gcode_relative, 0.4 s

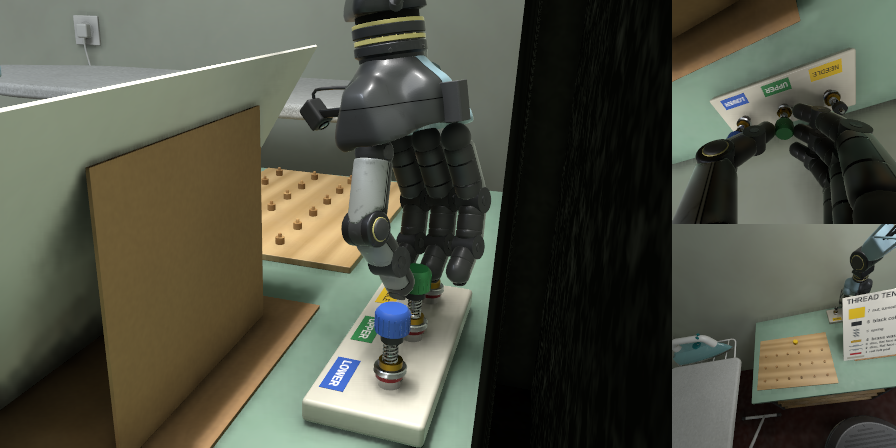R 793 -40 854, 18 -10 -98, 47 88 0, 23, tips 0 -24 176, 30 19 177, 0 22 179, -30 20 177. Camera 843 -566 1077, -21 92 -34, 97 23 2

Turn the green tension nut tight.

G91 G1 X0.9 Y0.1 Z0.2 A0.1 B0.1 C-17.5 S8.1
